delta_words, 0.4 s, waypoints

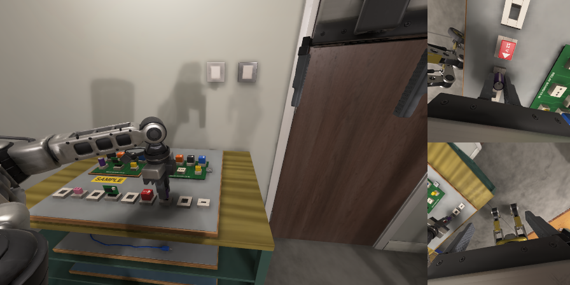R 188 36 219, 0 100 0, 83 0 -55, 110. L -158 341 364, 0 100 -1, 9 1 100, 21. Base. Camera 404, 0 42 91, 100 0 0

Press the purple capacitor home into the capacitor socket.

R right 0 L left 18 up 33 away 57 tipaway 0 close 21
